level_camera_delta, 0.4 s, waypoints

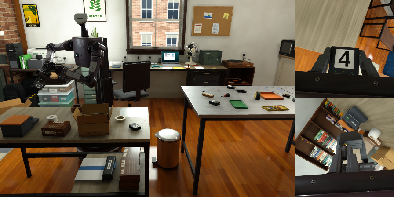R -951 472 1750, 6 32 -95, 70 66 27, 9. L -931 509 1661, -51 73 -45, -70 -66 -27, 54. Base. Camera 710, 0 34 94, 100 -1 0

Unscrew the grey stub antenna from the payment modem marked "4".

R501500500500500499515 L500500500500500500490 B500500500
